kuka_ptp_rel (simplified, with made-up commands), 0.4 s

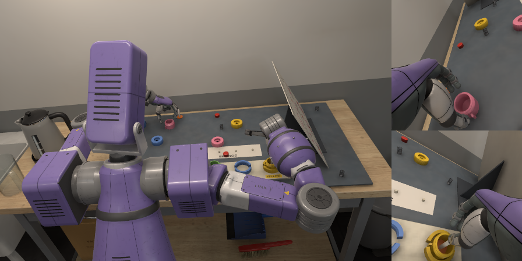R joints 131 116 -96 131 67 -68 39, 351 -456 89, 1 0 -100, 94 -34 1, 13, tips 15 33 125, 24 61 125, 6 62 125, -10 40 66. L joints 113 12 -80 48 98 -60 -29, 669 -14 67, 0 0 -100, -49 87 0, 54, tips 15 -12 125, 24 -81 126, 6 -82 126, -10 -40 66. Torso joints 409. Base. Camera -505 -285 855, 80 10 -59, 3 -99 -12

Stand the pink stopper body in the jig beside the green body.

R: GRIP(26.6)
R: SET_thumb({thumb_x 1.2, thumb_y -1.6, thumb_z -0.2})
L: PTP_REL {A1 -1.61, A2 0.04, A3 -0.01, A4 0.07, A5 -0.69, A6 1.25, A7 -0.46}
L: GRIP(40.6)
L: SET_thumb({thumb_x -0.4, thumb_y -6.2, thumb_z -1.0})
L: SET_index({index_x 0.0, index_y 4.3, index_z -1.0})
L: SET_middle({middle_x 0.0, middle_y 4.0, middle_z -1.0})
